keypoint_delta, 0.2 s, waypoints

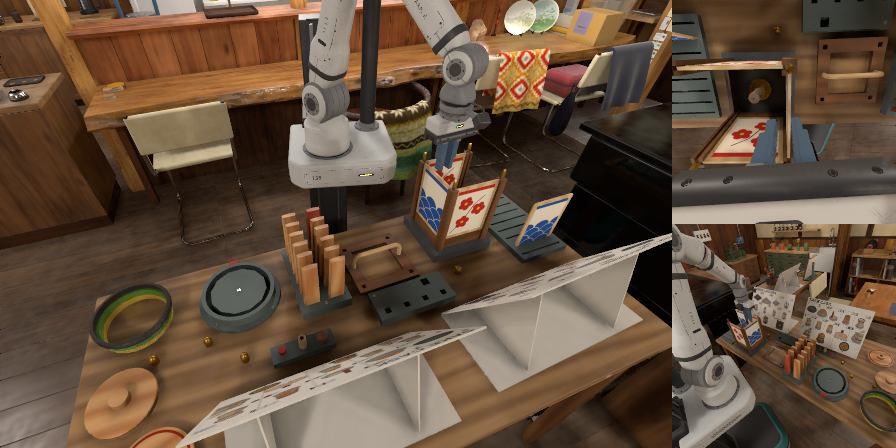R 252 432 694, 0 100 -1, -92 0 -40, 16. Base. Camera 693, -1 67 74, 100 2 0

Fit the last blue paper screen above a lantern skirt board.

R635482487488499519517500486 B500500500
